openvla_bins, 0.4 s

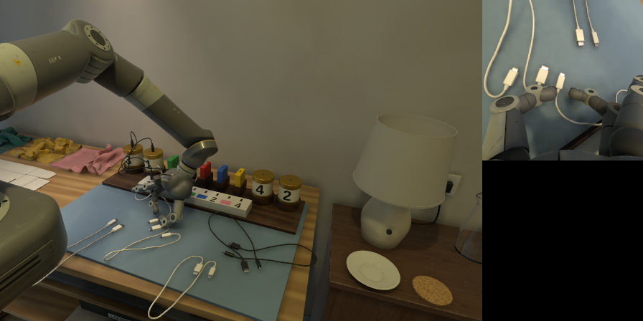R -269 180 959, -53 82 20, -64 -55 54, 19, tips 0 -22 158, 30 124 158, 0 21 160, -30 133 148. Base. Camera 627, 4 -89 -45

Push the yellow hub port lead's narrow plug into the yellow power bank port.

128 128 128 128 128 128 32 128 128 128 128 128 128 128 128 128 128 120 133 128 128 128
